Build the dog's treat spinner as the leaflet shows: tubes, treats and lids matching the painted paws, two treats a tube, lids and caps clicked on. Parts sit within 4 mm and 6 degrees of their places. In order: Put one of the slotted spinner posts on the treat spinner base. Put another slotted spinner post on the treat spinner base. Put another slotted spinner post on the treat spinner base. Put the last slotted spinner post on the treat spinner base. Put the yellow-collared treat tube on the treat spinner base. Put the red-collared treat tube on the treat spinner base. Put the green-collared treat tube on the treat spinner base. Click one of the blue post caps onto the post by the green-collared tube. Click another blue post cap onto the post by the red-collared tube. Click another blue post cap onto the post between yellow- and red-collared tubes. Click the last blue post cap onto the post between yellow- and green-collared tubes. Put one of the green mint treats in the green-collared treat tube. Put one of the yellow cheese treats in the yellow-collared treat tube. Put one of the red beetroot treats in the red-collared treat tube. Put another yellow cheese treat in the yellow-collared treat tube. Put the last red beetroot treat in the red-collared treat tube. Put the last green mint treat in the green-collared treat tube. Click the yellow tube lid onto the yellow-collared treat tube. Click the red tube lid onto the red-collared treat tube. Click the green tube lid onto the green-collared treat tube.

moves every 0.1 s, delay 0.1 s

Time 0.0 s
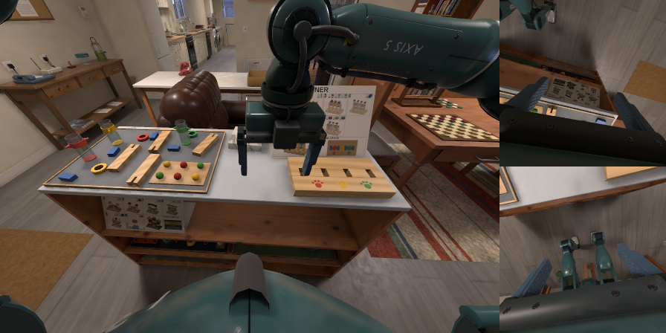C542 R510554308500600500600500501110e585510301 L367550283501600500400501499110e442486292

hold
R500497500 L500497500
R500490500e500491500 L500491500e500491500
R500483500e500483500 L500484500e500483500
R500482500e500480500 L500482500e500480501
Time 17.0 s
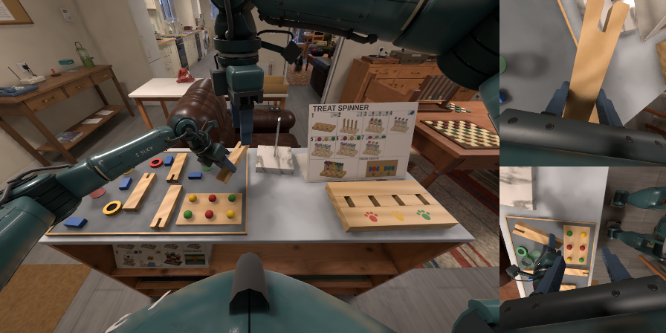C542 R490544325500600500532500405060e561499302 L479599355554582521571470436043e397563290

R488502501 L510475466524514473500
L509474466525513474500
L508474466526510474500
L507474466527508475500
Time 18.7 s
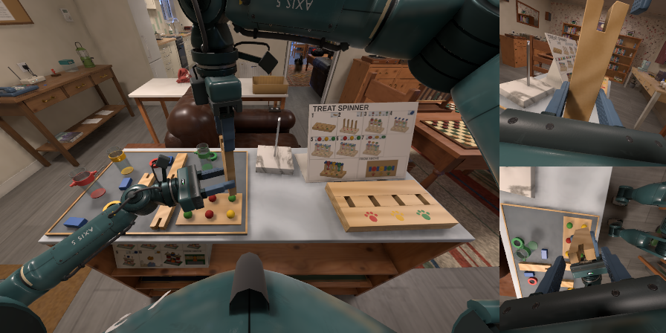C542 R484549324500600501536501407060e557502304 L487577325595500533533500405043e387588251

R501525501
R500518500
R500511500
R500505500
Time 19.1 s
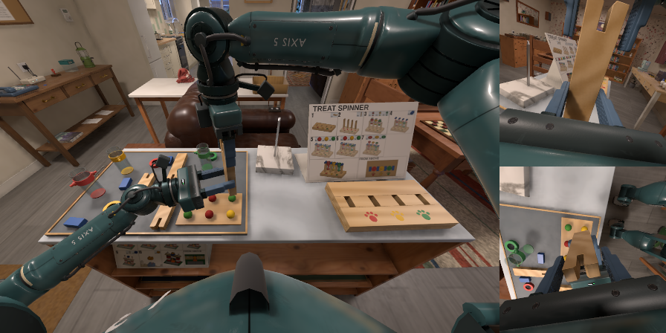C542 R484558324500600501536501407060e558505305 L487577325595500533533500405043e387588251

hold
hold
R500500500500499500460
R500500500500499500460
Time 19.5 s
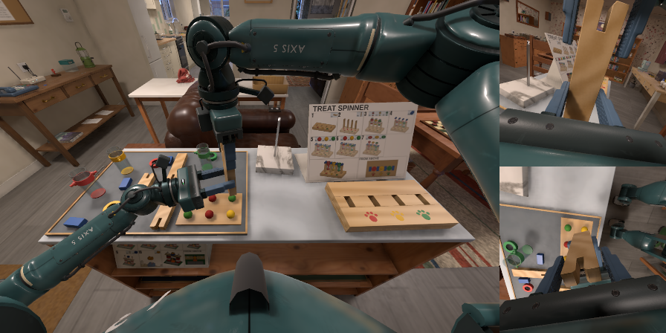C542 R484559324500600501536501407060e558506305 L487577325595500533533500405043e387588251

R500500500500500500460
R500500500500500500460
R500500500500500499490
R500500500500500499490 L500500500500500499500
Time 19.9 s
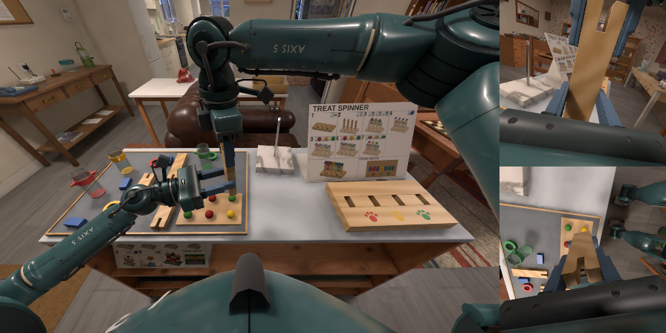C542 R484559324500600501536501407044e558506305 L487577325595500533533500405043e387588251

R500500499500500500490
hold
hold
hold
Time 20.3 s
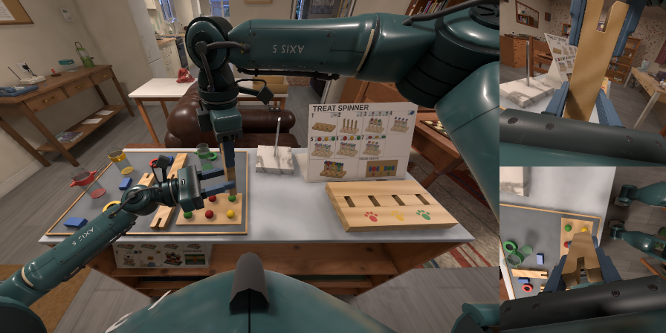C542 R484559324500600501536501407044e558506305 L487577325595499532532501405043e387588251

hold
L500500501500500500519
hold
L500500500
L500500499
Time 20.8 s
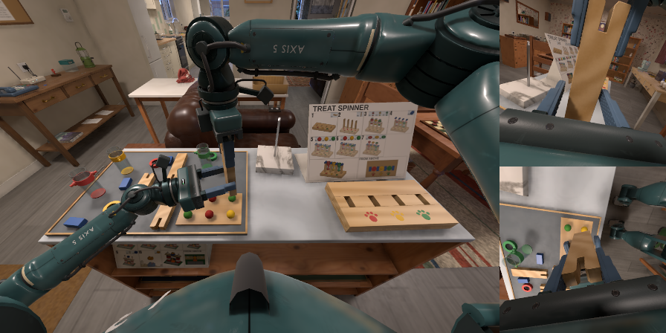C542 R484560324500600501536501407044e558506305 L487577325595500532532501405062e387588251

hold
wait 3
L494500498
L485500495
L474503493502501504500
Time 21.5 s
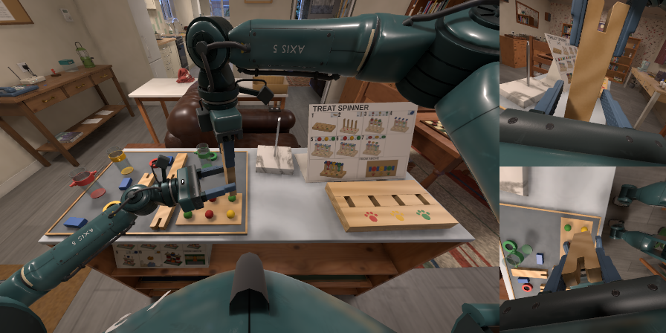C542 R484560324500600501536501407044e558506305 L485577325595499532532500405062e386587248

L466507494507502512500
R505500501 L463512498515504523500
R513501501500501500500 L466517504522507534500
R529502502500502500500 L468520509526510540496
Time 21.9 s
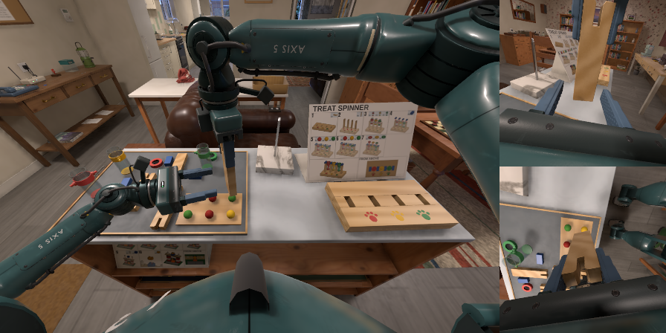C542 R485560324500600501536501407044e559506305 L473580323595512530528515405062e379580245

R547503504500503500500 L468522511526514542500
R560504504499504500500e554502490 L467522510524518541500
R566504504499504500500e557503485 L466521510522522540500
R568504504499504499500e558506480 L464521510520526540500
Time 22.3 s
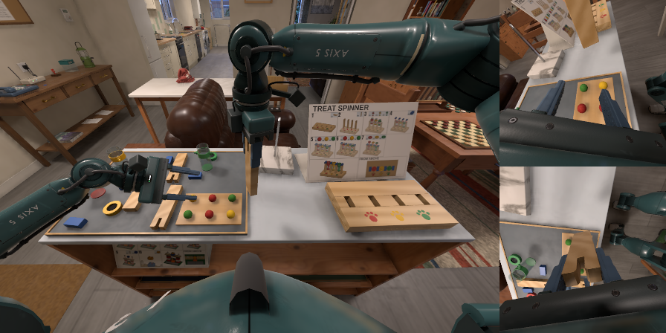C542 R505561326499600501532501405044e581507301 L457590327577559523481556419058e374566253

R568505505500504499500e554509477 L464521510516529539500
R568505505500504499500e552511473 L463520509513531538500
R568504505499504500500e547512471 L463519509509534536500
R568504504499504500500e544513468 L463518508505536534500
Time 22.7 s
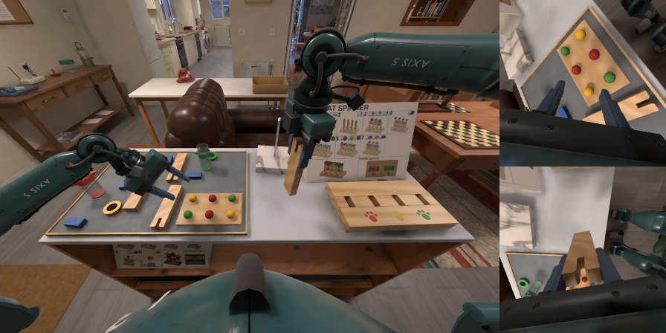C542 R534563328500600501527501404044e603512291 L441598331543589512424544452058e377564265

R568505505500504500500 L464517509502536532500
R567505505500504499500 L470513507500531527500
R567505505500504499500 L480509505499522519500
R567505504500504499500 L489505503500512511500
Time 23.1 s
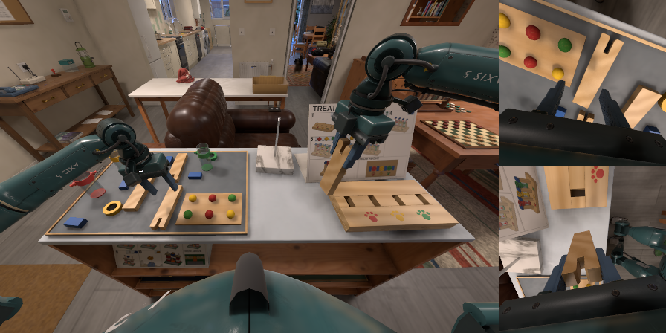C542 R562565331500600500521500402044e618518277 L427603334507600501400507496058e381562274

R568505504500504500500e521511470 L496503501500505505500
R568504505500504500500
R568504505500504500500
R568505505499504499500
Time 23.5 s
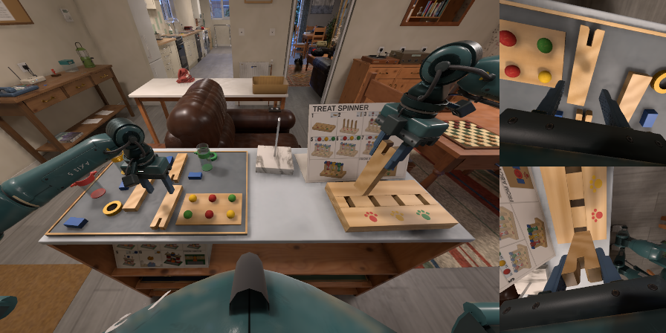C542 R590567333500600501516501401044e626524265 L425604334500600500400500503058e382562275

R568505505500504499500 L500500500
R567504505500504499500
R568504505500504499500
R566504506500503499500e499498502
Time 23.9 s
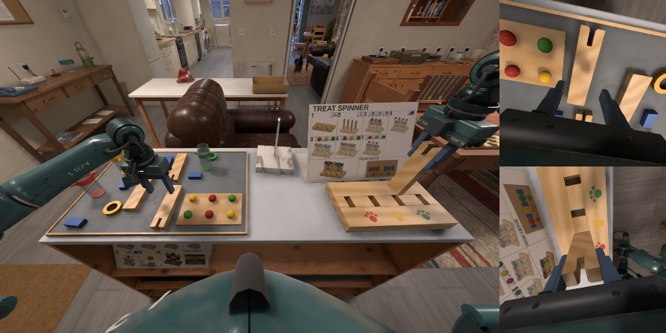C542 R618569335500600500510500400044e628527261 L425604334500600500400500503058e382562275

R564504506500503500500
R553502505501503499500
R537502504
R520501503500501499500
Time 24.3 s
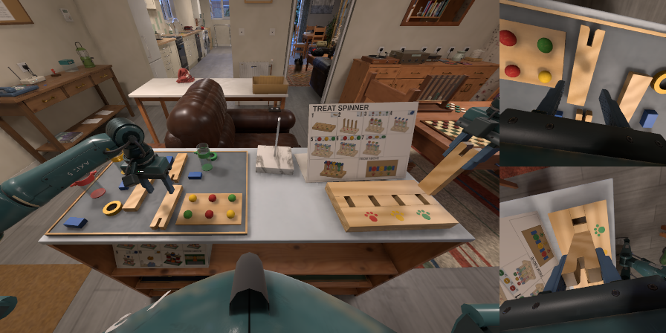C542 R643571337500600500505500400044e627526264 L425604334500600500400500503058e382562275

R508500502
hold
hold
R499499501
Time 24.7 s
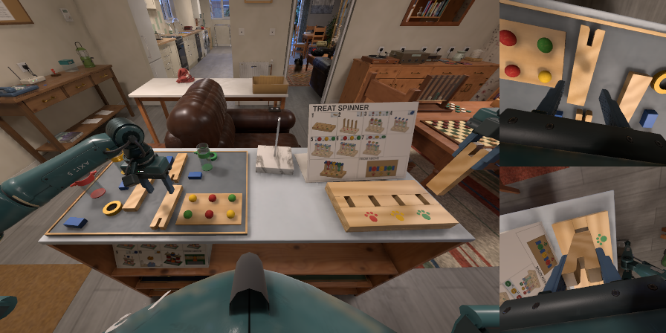C542 R646571337500600499505499400044e627526265 L425604334500600500400500503058e382562275

hold
hold
R499498501
hold
hold
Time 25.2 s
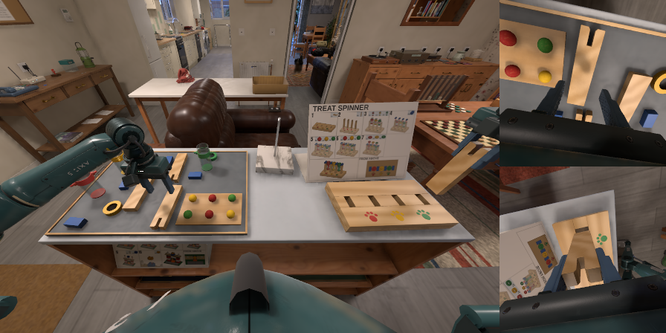C542 R646571338500600499505499400044e626525266 L425604334500600500400500503058e382562275

hold
L501506501
L501513501
L502524502
L503531503500499500500
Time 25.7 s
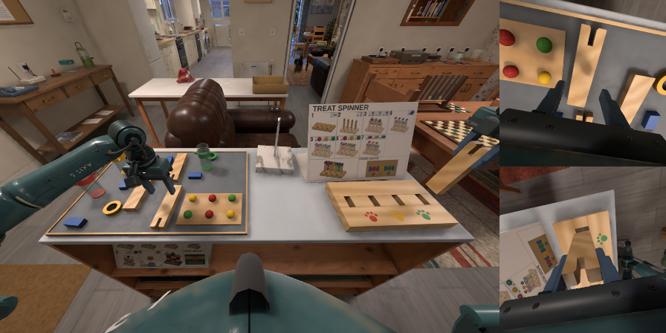C542 R646571338500600499505499400044e626525266 L425607335500600500400500503058e382563274

L503531503
L501525502
L500517501
L500511500
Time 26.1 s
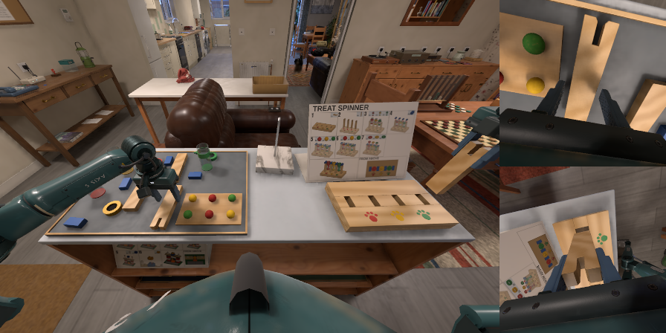C542 R646571338500600499505499400044e626525266 L426619336500600500400500502058e384567274

L500505500
hold
hold
L500499500500500500460
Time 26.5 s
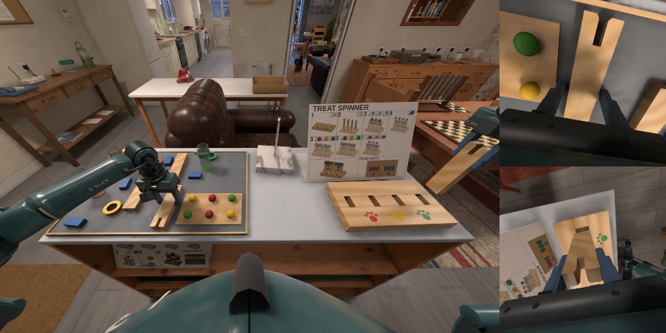C542 R646571338500600499505499400044e626525266 L426621336500600500400500502058e384567274

L500500500500500500460
L500500500500500500460
L500500500500500500460
L500500500500500500490
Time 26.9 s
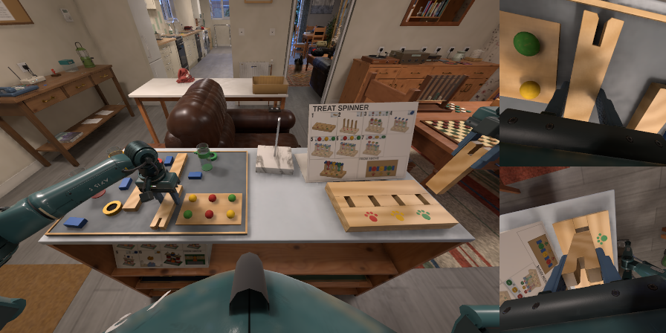C542 R646571338500600499505499400044e626525266 L426621336500600500400500502043e384567274

L500500500500500500490
L500500500500500500490
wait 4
R500505500
R500511500501500500500
R500520499
R500525499
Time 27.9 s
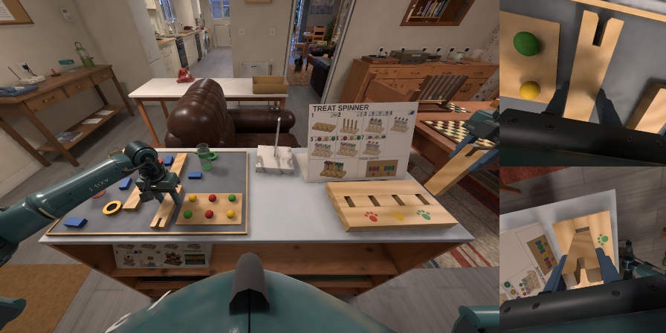C542 R646574338500600500505500400044e627526265 L426621336500600500400500502043e384567274

R500523499500501499500
R500518499
R500513500
R500510500
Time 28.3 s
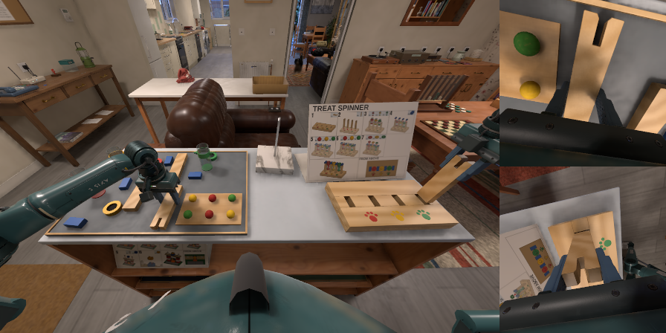C542 R646584337501600500504500400044e628530264 L426621336500600500400500502043e384567274

R500507500
R500504500
R501503500
hold
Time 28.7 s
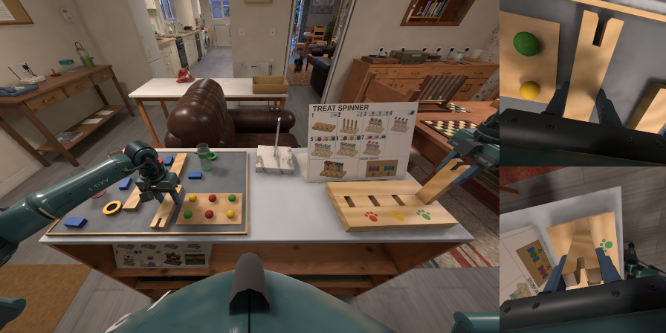C542 R646586338501600500504500400044e628530264 L426621336500600500400500502043e384567274

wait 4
R501499499
hold
hold
hold
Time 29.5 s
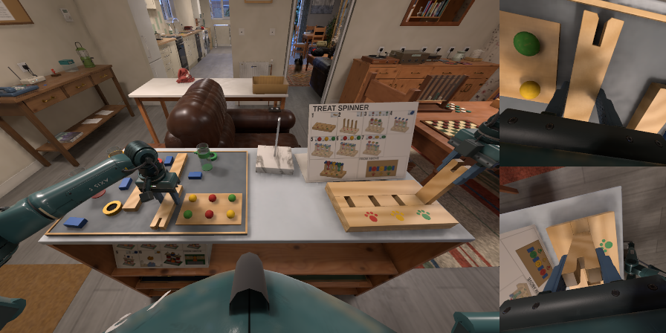C542 R646586337500600501504501400044e628530264 L426621336500600500400500502043e384567274

R501502500 L500490499
R501504500 L501478499500499499500
R501508500 L509468498500493493500
R501511500 L519466496500485486500
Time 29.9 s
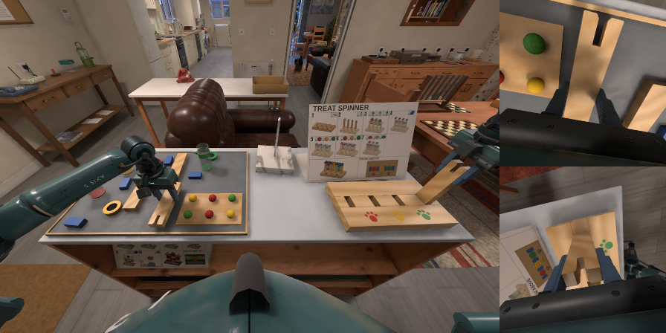C542 R646587337500600501504501400044e628531264 L427614335504600500400504498043e383565274

R501510499 L531469494500474478500
R501506499500500499514 L541474493499466471500
R501502500 L545477492496464466500
L546477492493464464500
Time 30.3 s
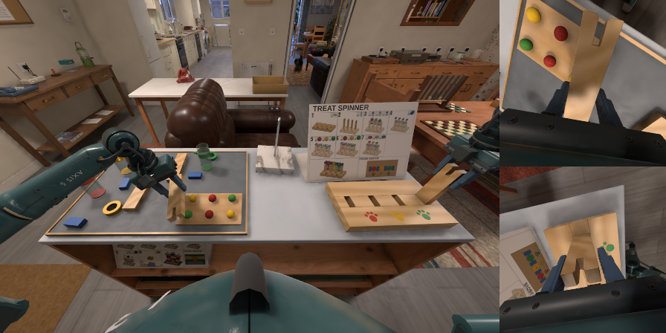C542 R647590337501600501504501400058e628532264 L443603333538592510418538458043e380567268

L545476492489466462500
L544475492485469461500
L543474492482473460500
R500498500 L543474492479476460500
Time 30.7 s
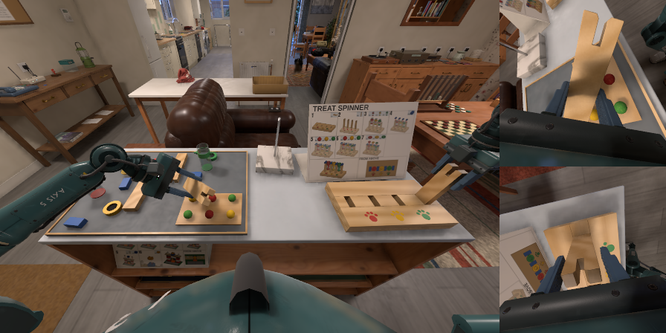C542 R647590337501600500504500400058e628531264 L462593330574564521474556422043e378572259

R500491500 L542474492477480459500
R499482500 L540474492475483459500e517533483
R494470499 L537475492475488460500e523537484
R485463499500499500500 L533477493476491462500
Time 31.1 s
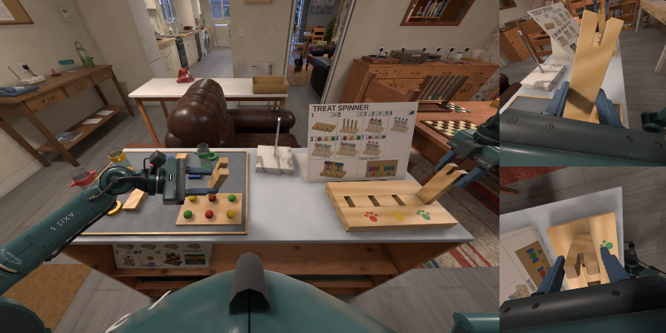C542 R646585337501600500504500400058e628531264 L477584327592529528518532407043e382581254

R468467498500498500500 L525482495482494471500
R451476497500497500503 L516489497488497482500
R440482496500497500500e502495493 L507494498494499491500
R436484496500497501500e499491500
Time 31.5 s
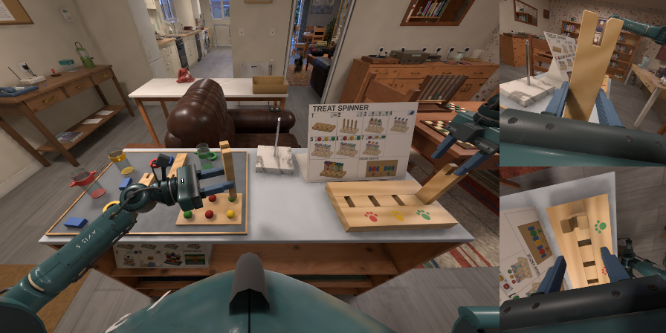C542 R628572336502600501508501400061e629527260 L487577325595500532532500405043e391593249

R434485495499497501500 L500500500
R433485495499496501500
R433485496500496501500
R433485496500497501500
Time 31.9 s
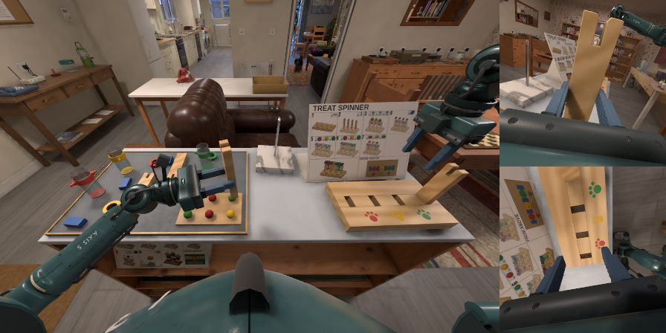C542 R601565334501600501513501401061e627523263 L487577325595500532532500405043e391593249

R433485496499497501500
R433486496499497500500
R433486496500496500500e480481527
R434485495500496501500e476479528
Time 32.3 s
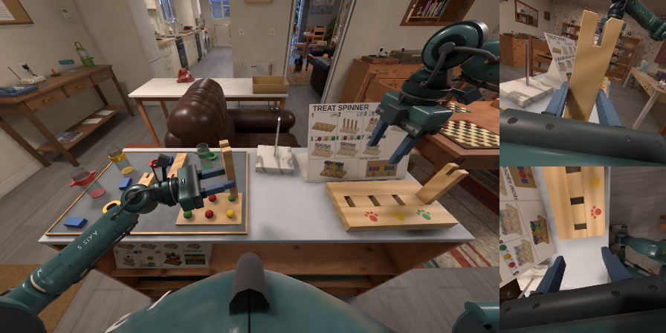C542 R573559332502600501517501401061e620518274 L487577325595500532532500405043e391593249

R435484495500497501500e472479529
R435485496499497501500e468481530
R434485496500497501500
R434485496500497501500
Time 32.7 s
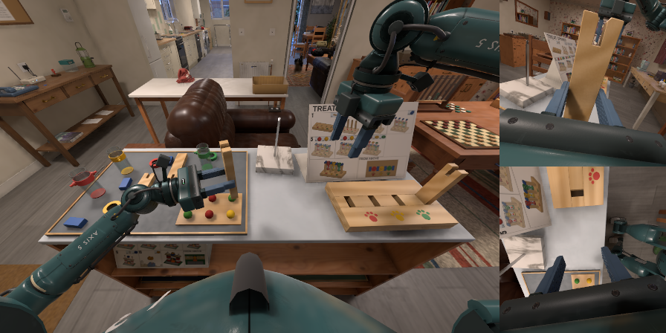C542 R546553329501600500521500402061e607509286 L487577325595500532532500405043e392593249

R435484496500496501500
R434484496500496500500e451481524
R434485496500497500500e448481520
R435485496500497501500e446484517
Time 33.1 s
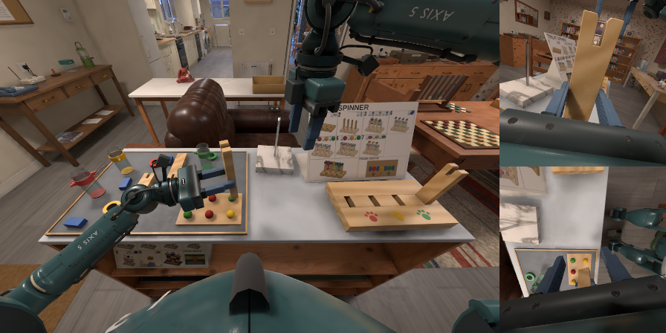C542 R519546327501600500526500404061e587502296 L487577325595500532532500405043e392593249

R435485496500497501500e444487514
R436486496501497501500
R444494496501497500500
R456503497500497500500
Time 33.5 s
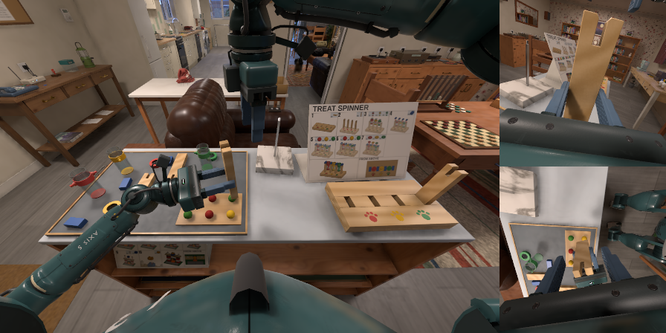C542 R493542325501600500531500405061e564498301 L487577325595500532532500405043e392593249

R476514499
R491520500
R500515500
hold
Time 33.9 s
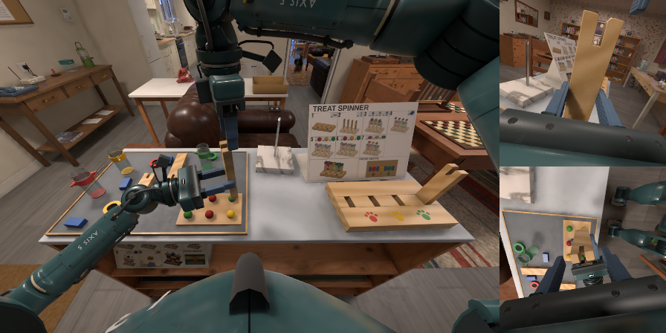C542 R487548325501600500532500405061e558500302 L487577325595500532532500405043e391593249

R500500500
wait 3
R496504500
R492509499501501500500
R492518499
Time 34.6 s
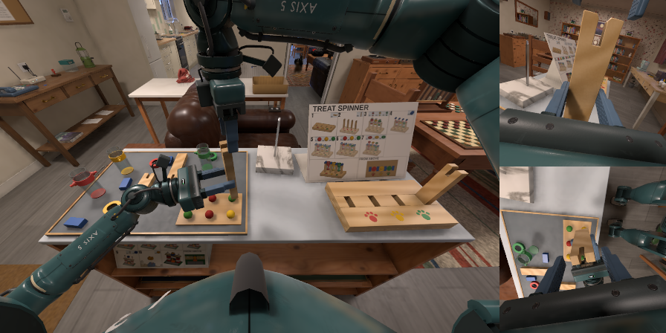C542 R486549325500600500532500405061e557501303 L487577325595500532532500405043e391593249

R496526500
R500529501
R501527500
R500520500
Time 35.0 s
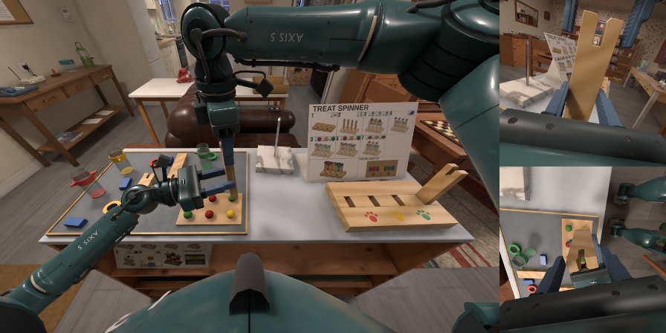C542 R484559325501600501531501405061e557505305 L487577325595500532532500405043e392593249

R500512500
R500505500
R500502500e499497499
hold
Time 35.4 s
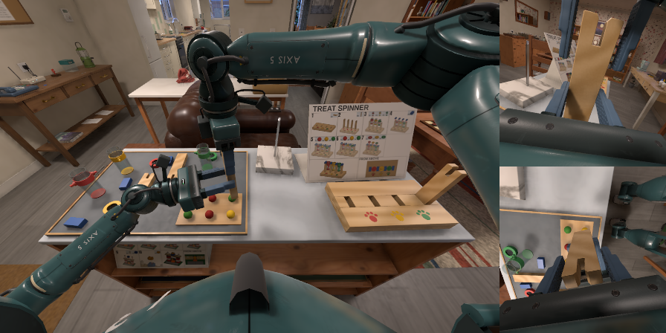C542 R484564324500600501531501405061e557507305 L487577325595500532532500405043e392593249

R500500500500500499460
R500500500500500499460
R500500500500500500460
R500500500500500500460
